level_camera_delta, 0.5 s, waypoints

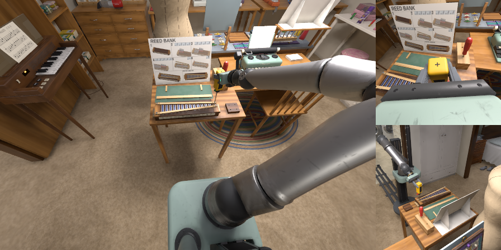R 169 440 623, -30 50 82, 94 0 34, 42. Camera 1447, 0 82 57, 100 0 0

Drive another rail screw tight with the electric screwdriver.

R502484480500499500483
